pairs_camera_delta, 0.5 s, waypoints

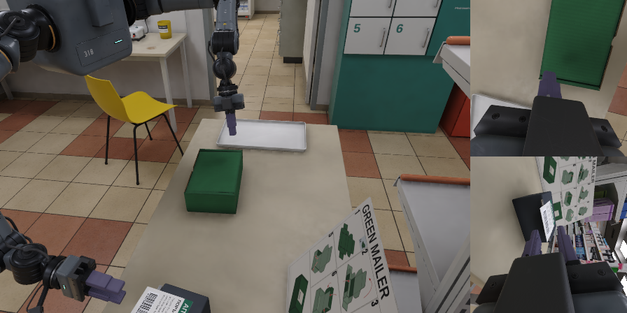R -254 292 690, 96 26 -9, 15 -78 -61, 30. L -8 -84 1083, 12 97 21, -98 8 19, 0. Base. Camera 722, -3 -82 -58

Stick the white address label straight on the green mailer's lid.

R: position x=+40 y=+20 z=-1 rotation rx=+1.0 ry=+0.5 rz=+0.1 | L: position x=+0 y=+0 z=+0 rotation rx=+0.0 ry=+0.0 rz=+0.1 grip=+1
